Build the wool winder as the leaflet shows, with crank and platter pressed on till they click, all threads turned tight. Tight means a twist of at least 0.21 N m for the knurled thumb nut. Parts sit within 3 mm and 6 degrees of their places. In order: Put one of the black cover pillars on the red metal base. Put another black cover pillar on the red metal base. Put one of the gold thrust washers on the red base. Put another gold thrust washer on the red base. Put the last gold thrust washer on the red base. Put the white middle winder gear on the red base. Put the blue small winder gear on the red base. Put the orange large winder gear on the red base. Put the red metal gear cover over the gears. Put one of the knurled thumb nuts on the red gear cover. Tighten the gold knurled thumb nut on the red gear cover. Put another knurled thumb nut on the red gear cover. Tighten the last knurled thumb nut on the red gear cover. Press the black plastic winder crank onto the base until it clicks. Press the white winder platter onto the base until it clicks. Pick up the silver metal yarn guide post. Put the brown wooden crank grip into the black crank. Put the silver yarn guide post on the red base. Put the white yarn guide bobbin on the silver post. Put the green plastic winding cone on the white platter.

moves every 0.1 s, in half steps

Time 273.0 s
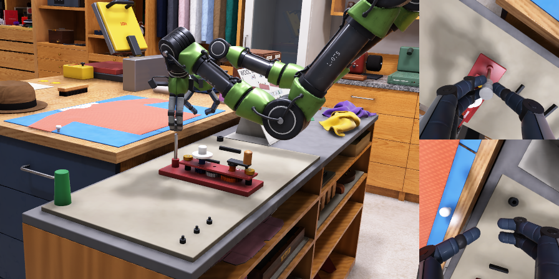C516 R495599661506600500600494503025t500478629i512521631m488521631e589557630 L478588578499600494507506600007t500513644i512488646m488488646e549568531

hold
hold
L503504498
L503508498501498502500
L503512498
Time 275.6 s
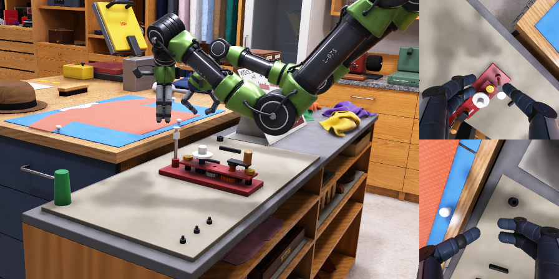C516 R495599661505600500600495503025t500478629i512521631m488521631e589557630 L467579567500600495487505599044t500531646i512470646m488470647e543565528

L396488394500444500500
L393490389501438502500
L392494387501434502500
L392498387501432502500
L392504387499430503500
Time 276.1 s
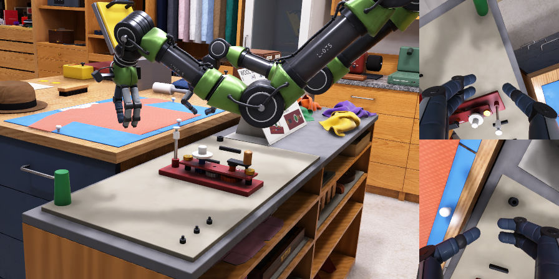C516 R495599661505600500600495503025t500478629i512521631m488521631e589557630 L445578544503600496445505583044t500531646i512470646m488470647e532559520

L390514388499430503500
L394526390499432503500
L395538392499436503500
L402552399499442503500
L413566409501448504500
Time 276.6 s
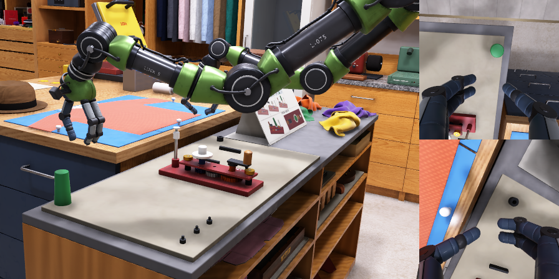C516 R495599661505600500600495503025t500478629i512521631m488521631e589557630 L423586522505600498413505550044t500531646i512470646m488470647e521549513

L434574429499456506500
L456574452498466504500
L476560475498478504500
L491536489
hold
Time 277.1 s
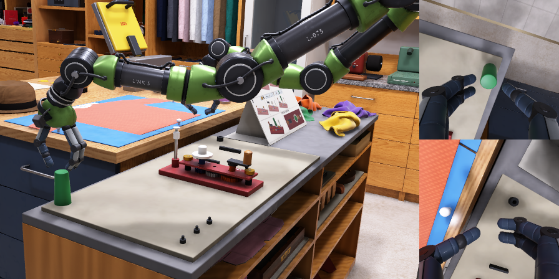C516 R495599661506600500600494503025t500478629i512521631m488521631e589557630 L414598513503600499405504532044t500531646i512470646m488470647e516542509

hold
hold
hold
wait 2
L505496504
hold
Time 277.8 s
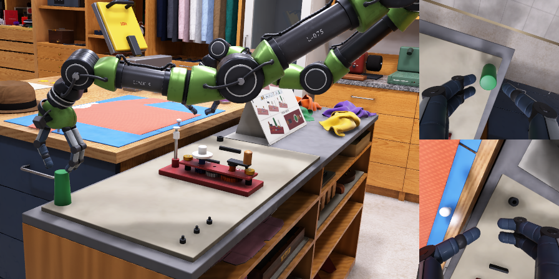C516 R495599661506600500600494503025t500478629i512521631m488521631e589557630 L415598513503600498405503532044t500531646i512470646m488470647e517543509

L505496504
hold
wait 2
L503504501
L504512502502500499500
L504524502
